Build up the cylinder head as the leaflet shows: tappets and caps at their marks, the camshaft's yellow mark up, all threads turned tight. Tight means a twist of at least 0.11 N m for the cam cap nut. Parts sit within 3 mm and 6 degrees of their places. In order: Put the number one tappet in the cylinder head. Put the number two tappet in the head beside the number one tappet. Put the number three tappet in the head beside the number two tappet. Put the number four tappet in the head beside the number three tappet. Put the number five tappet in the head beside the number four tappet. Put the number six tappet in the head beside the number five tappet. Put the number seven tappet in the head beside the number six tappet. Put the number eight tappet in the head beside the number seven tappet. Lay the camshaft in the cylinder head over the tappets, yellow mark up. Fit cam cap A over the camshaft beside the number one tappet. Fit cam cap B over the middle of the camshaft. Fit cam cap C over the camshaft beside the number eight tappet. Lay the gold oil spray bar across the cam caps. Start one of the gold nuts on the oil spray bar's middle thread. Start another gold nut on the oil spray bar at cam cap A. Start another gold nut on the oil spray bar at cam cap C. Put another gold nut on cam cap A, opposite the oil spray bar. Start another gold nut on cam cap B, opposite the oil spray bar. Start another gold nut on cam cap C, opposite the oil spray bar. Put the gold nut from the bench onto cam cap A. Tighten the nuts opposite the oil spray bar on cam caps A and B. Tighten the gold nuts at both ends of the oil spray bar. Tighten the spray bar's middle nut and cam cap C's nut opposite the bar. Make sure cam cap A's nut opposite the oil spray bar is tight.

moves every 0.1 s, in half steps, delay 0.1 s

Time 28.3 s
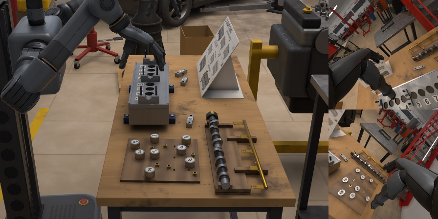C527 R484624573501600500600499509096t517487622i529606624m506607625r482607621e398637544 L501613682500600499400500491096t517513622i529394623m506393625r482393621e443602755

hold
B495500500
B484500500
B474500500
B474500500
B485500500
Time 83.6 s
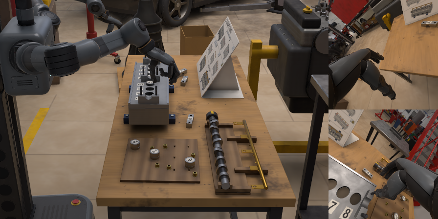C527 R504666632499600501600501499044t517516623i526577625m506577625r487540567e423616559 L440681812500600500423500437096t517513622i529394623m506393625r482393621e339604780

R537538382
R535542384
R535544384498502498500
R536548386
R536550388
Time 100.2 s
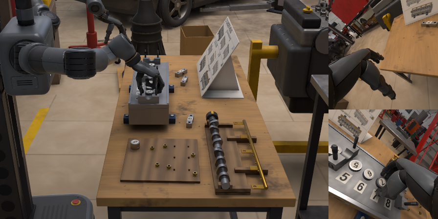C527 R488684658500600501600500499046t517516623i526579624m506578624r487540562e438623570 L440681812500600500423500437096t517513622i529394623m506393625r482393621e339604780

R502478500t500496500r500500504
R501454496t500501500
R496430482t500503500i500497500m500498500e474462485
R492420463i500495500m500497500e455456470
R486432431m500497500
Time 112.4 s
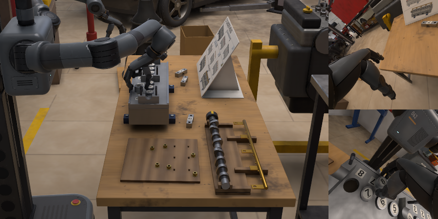C527 R477682664500600501400500502044t517516624i526577625m506577624r487541562e454624596 L440681812500600500423500437096t517513622i529394623m506393625r482393621e339604780

hold
hold
R500486500t500501500
R500470500
R500460500
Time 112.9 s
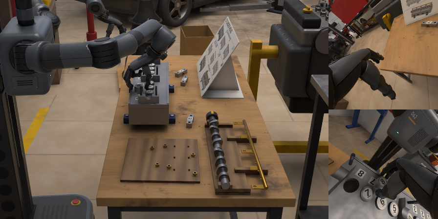C527 R477680664500600501400500502044t517516624i526577625m506577624r487541566e453623596 L440681812500600500423500437096t517513622i529394623m506393625r482393621e339604780

R500458498
R500464498
R500474500e499484504
R500488500
R500496500
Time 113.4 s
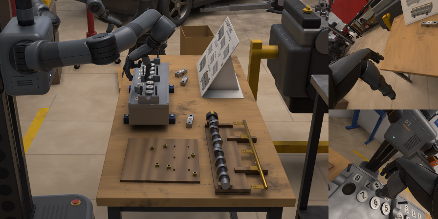C527 R477671664500600501400500502044t517517624i526577625m506577624r487541566e453619596 L440681812500600500423500437096t517513622i529394623m506393625r482393621e339604780

hold
hold
R500516500
R500534498500498500500
R502542498
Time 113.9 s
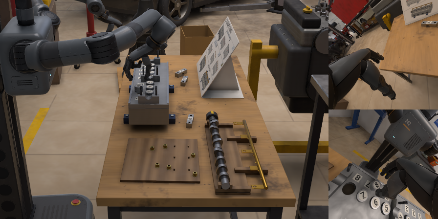C527 R477674664500600501400500501044t517517624i526577625m506577624r487541566e453621596 L440681812500600500423500437096t517513622i529394623m506393625r482393621e339604780

R502538500
R500530500
R498522498
R498512498
hold
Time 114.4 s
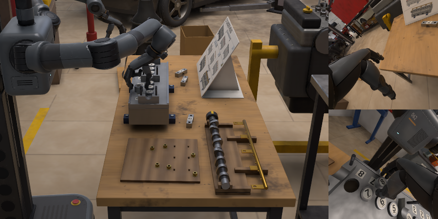C527 R477681664500600500400500501044t517517624i526577625m506577624r487541566e454624596 L440681812500600500423500437096t517513622i529394623m506393625r482393621e339604780

R500500500
hold
Rt500503500i500497500m500498500
R500500500t500509500i499491500m500492500
R500502500t500512500i499488500m500489501
R500504500t500505500i500495500m500495501
Rt501504499i500498499m500500499
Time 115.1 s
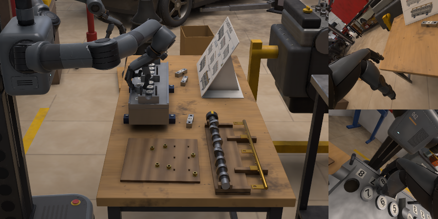C527 R477682664500600500400500501029t516523624i526570625m506569625r487541566e454625596 L440681812500600500423500437096t517513622i529394623m506393625r482393621e339604780

Rt501510497i500496498m500499498r500500497
Rt502515496i500493498m500496497
Rr500500497
Rt502514497i499490498m500494498r500500497
R500496500r500500497e498492500
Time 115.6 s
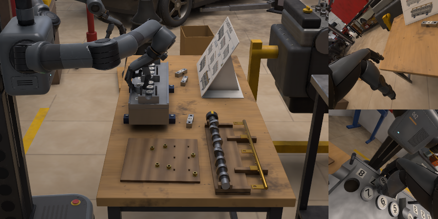C527 R477682664500600500400500501027t517526623i526570624m506569624r487541563e454625596 L440681812500600500423500437096t517513622i529394623m506393625r482393621e339604780

R498476500r500500497e498484502
R491454498r500500497e495476495
R461444490e484470471
R434440479m500495499r500501498e474466452
R435424462e466462446
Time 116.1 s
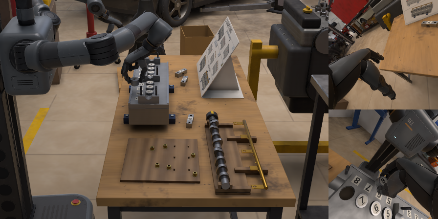C527 R470671662501600501400501501027t517525623i526570625m506569624r487541559e450618590 L440681812500600500423500437096t517513622i529394623m506393625r482393621e339604780

R460412447e463460448
R514436438r500501498e474478464
R561478440e493500487
R583530456e511524506
R579570478e522536520
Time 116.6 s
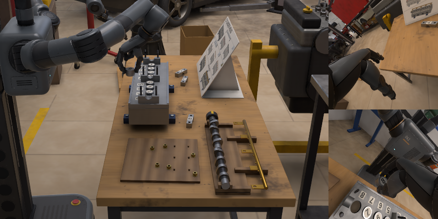C527 R475661647500600501400500501027t517525623i526570625m506569624r486542556e446615583 L440681812500600500423500437096t517513622i529394623m506393625r482393621e339604780

R563582491e521538522
R549572498e519534525
R535558501
R523544501
R512524500
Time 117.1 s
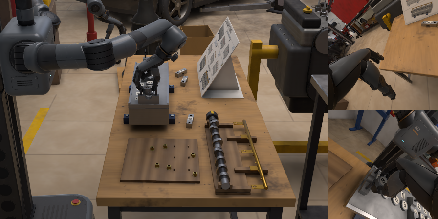C527 R488678646500600500400500501027t517525623i526570625m506569624r486542556e451624589 L440681812500600500423500436096t517513622i529394623m506393625r482393621e338604779

R504508499
hold
hold
R500504502500502498500
R503508504
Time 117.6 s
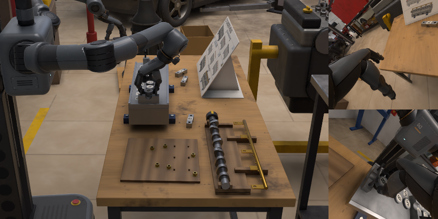C527 R488680646501600500400501501027t517525623i526570625m506569624r486542556e451624589 L440681812500600500423500437096t517513622i529394623m506393625r482393621e339604780

R502512502
R500514500
R498516500
R498514500
hold
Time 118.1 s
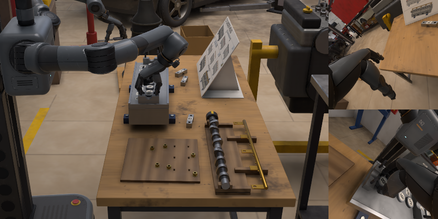C527 R488684647501600500400501502027t517525623i526570625m506569624r486542556e452626590 L440681812500600500423500437096t517513622i529394623m506393625r482393621e339604780

hold
R502502500t501511498i499493499m500496499
Rt500504500i500498500m500499500
R500504500t500499500i500501500m500501500
Rt500499500m500501500
Rt500498500i500502500m500502500
Rt500497500i500503500m500502500
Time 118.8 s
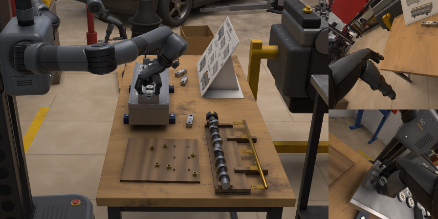C527 R488684647501600500400501502030t517524624i526571625m506570624r486542556e452626590 L440681812500600500423500437096t517513622i529394623m506393625r482393621e339604780

Rt500493500i501506500m500506500r500499502
Rt500491500i501508500m500506500r500499505
Rt500491500i501508500m500504500r500499505
Rt500493500r500499506
R502498498500502502500t500494500i500505500m500502500r500499505
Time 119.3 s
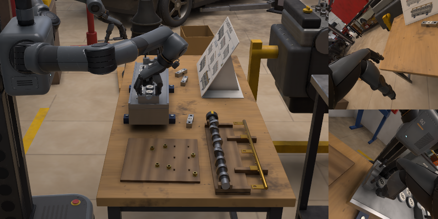C527 R488684647501600500400501502045t517516623i526579624m506576624r487541561e452626590 L440681812500600500423500437096t517513622i529394623m506393625r482393621e339604780

R504478499500508498500r500499505
R512456498499518494500t500499500i500499500e492474491
R525448495498542488500t500503500i500496500e486468482
R537454490494564483500e480468473
R544466485492574481500t500503500e480474471
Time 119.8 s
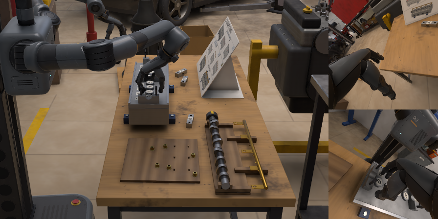C527 R493675646507600498403507525049t517513623i527579625m506578624r487540567e449620586 L440681812500600500423500437096t517513622i529394623m506393625r482393621e339604780

R545478482490574482500e478476472
R545488481489574484500
R543490481489576488500
R543496479488576492500
R542500477491576494500e490486490
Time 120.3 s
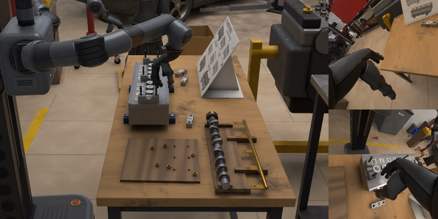C527 R505670640513597480445524580047t517515623i526578625m506578624r487540567e445616581 L440681812500600500423500437096t517513622i529394623m506393625r482393621e339604780

R542504477493578495500e490486490
R542504475496578499500e492494489
R539506473500576500500e491496487
R539508473504576497500e486494482
R539510472507576496500e483494479
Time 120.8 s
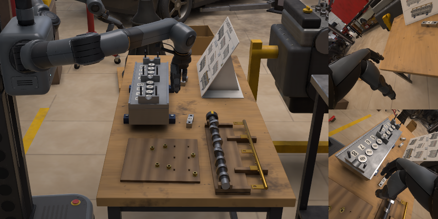C527 R516671633495596472513528595047t517515623i526578625m506578624r487540567e442614578 L440681812500600500423500437096t517513622i529394623m506393625r482393621e339604780

R537512470511578496500e481496475
R536514468513576491500e476496470
R534514468514574487500e473494469
R532514469513572485500
R531516471513568483500
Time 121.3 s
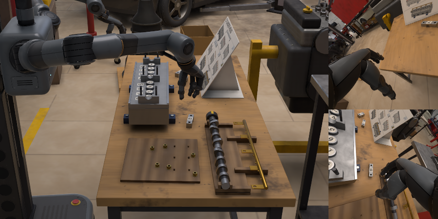C527 R526675625488599491575515565047t517515623i526578625m506578624r487540567e436612571 L440681812500600500423500437096t517513622i529394623m506393625r482393621e339604780

R529516474509562482500
R527516474506556480500
R525518474504552481500
R529522472504550481500
R541528459503540483500e509516502
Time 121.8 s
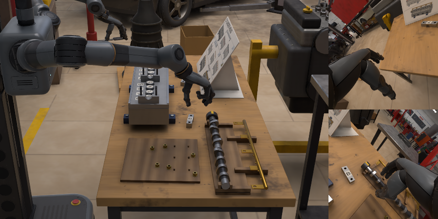C527 R534679618504600500599496517047t517515623i526578625m506578624r487540567e433614567 L440681812500600500423500437096t517513622i529394623m506393625r482393621e339604780

R554540446501530487500e518522510
R564552434501516494500e528530517
R567558427
R553556430
R532550438500500498500
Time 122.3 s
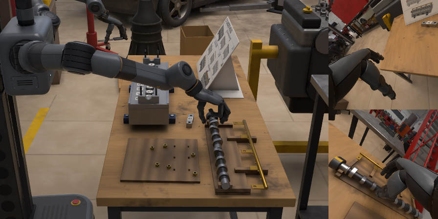C527 R550691601511599500599489498047t517515623i526578625m506578624r487540567e439622571 L440681812500600500423500437096t517513622i529394623m506393625r482393621e339604780

R505536456
R484520473
R483508487
hold
hold
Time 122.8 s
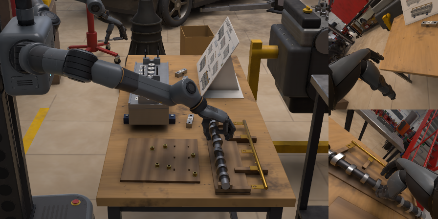C527 R550698592511599500599489498047t517515623i526578625m506578624r487540567e438624569 L440681812500600500423500437096t517513622i529394623m506393625r482393621e339604780

hold
hold
R502510502
R505522505500502498500
R505532505
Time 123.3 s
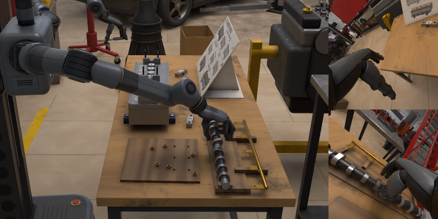C527 R550700593512599500599488498047t517515623i526578625m506578624r487540567e439626570 L440681812500600500423500437096t517513622i529394623m506393625r482393621e339604780

R502536502
R500532498e507510507
R498524498e505506505
R498512500e502506502
hold
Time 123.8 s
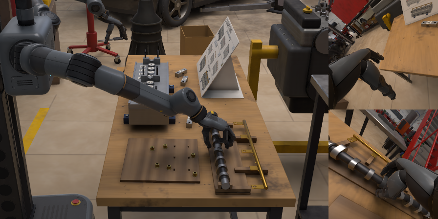C527 R551708593512599500599488497047t517515623i526578625m506578624r487540567e440629571 L440681812500600500423500437096t517513622i529394623m506393625r482393621e339604780

R500500500
hold
Rt500502500i500497500m500498500
Rt500504500i500495500m500495500
Rt500504500
Rt500504500i500495500m500495500
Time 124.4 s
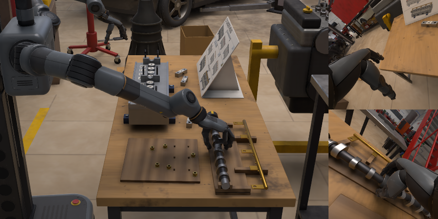C527 R551708593512599500599488497040t517518623i526574625m506574624r487540567e440629571 L440681812500600500423500437096t517513622i529394623m506393625r482393621e339604779

R500500500t500504500i500495500m500495500
Rt500504500i500495500m500495500
Rt500504500i500495500m500495500
Rt500504500i500495500m500495500
Rt500504500i500495500m500495500
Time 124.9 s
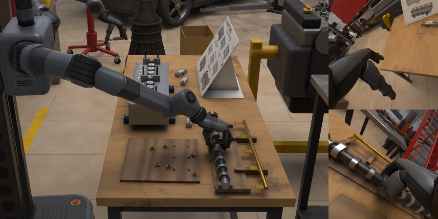C527 R551708593512599500599488497027t517523624i525567625m506567624r487540567e440629571 L440681812500600500423500437096t517513622i529394623m506393625r482393621e339604779

Rt500499500i500498500m500495500
Rt500499500i500501500m500495500
Rm500495500
Rm500495500
Rm500495500
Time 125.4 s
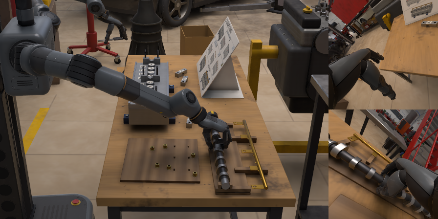C527 R551708593512599500599488497024t517523624i525567625m506560625r487540567e440629571 L440681812500600500423500437096t517513622i529394623m506393625r482393621e339604779

Rt500503500i500499500m500499500
Rt501514497i499493498m500495497r500500499
Rt502524494i499488497m500491495r500500497
Rt502520494i499490497
Rt502521494i499489497m500491495r500500497
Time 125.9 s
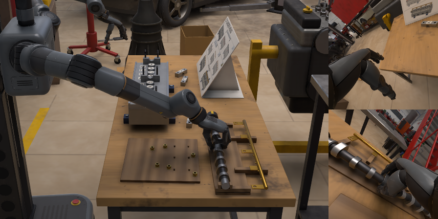C527 R551709593512599500599488497017t517528623i525565624m506557624r487540564e440630571 L440681812500600500423500437096t517513622i529394623m506393625r482393621e339604779

Rt502519494r500500497
Rt502520493m500491495r500500497
Rt502519494m500492496r500500497
Rr500500497
R500490500t502522493i499488496m500491495
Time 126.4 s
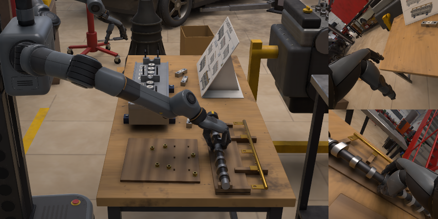C527 R551709593512599500599488497016t517528623i525564624m506557623r487540560e440630571 L440681812500600500423500437096t517513622i529394623m506393625r482393621e339604779

R500476500t503525491i499487495m500489494r500501498
R500456502t503528490i499485495m500488494
R499426506t504529489i499486495r500501499
R491402516r500501499
R472392541r500501499
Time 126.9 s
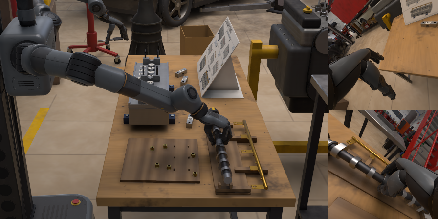C527 R551699594512599500599488497016t516529623i525564624m506557624r487541558e438624569 L441681812500600500423500437096t517513622i529394623m506393625r482393621e339604779

R458402564
R453418579e484464493
R449430580e487464499
R449432582e490468502
R449432580e493472504
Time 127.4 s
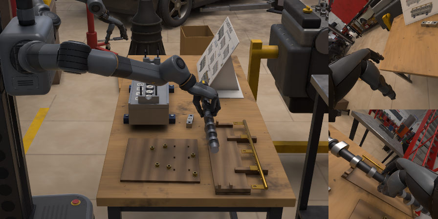C527 R540681613512599500599488497016t516529623i525565624m506557624r487542557e433615567 L441681812500600500423500437096t517513622i529394623m506393625r482393621e339604780

R446436583500498500500e498474509
R446436583e500474512
R446440585e503476516
R448442582e506474521
R446446583e509472525
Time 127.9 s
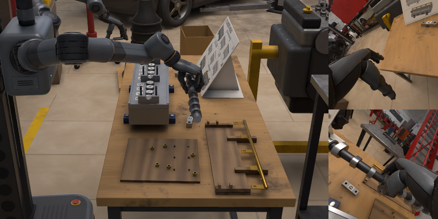C527 R526669635512599500599488498016t516529623i525565624m506557624r487542557e433609570 L440681812500600500423500437096t517513622i529394623m506393625r482393621e339604780

R446444585e512474528
R446446585e515474534
R444452585e516474538
R444454585e517472543
R444458587e518472549
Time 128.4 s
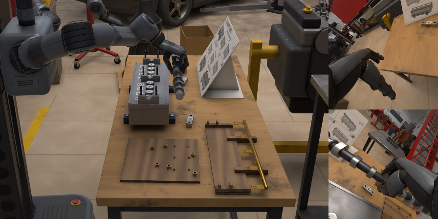C527 R512659659512599500599488498016t516529623i525565624m506557624r487542557e438603579 L440681812500600500423500437096t517513622i529394623m506393625r482393621e339604780

R444460587e519474553
R442468587e518476558
R441476588500498500500e519478563
R442486587e518482568
R444502585e519488572
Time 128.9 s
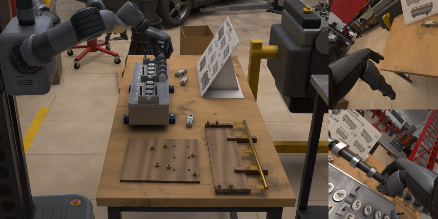C527 R498655683512599500599488499016t517529623i525565624m506557624r487542557e443597595 L440681812500600500423500437096t517513622i529394623m506393625r482393621e339604780

R449520578e521500571
R459538559e520510557
R471550537e518516545
R483548516e512516528
R491534504e509514514
